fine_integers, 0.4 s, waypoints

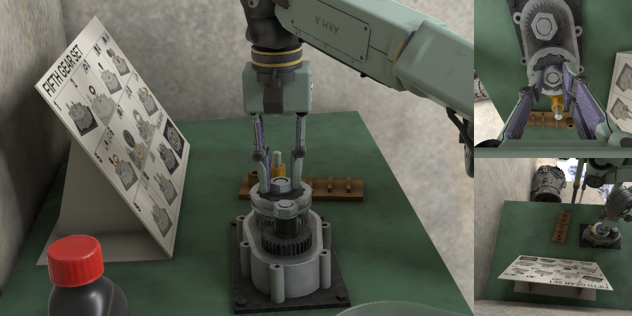R 500 157 129, 0 0 -100, 96 27 0, 27. Base. Camera 196 985 527, 37 -84 -39, -92 -38 -5
49994,15688,12858,-18968,-25009,-46,2674,0,0,0

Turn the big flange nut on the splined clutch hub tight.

49994,15687,12858,-20238,-23998,-58,1843,-16,3,-1
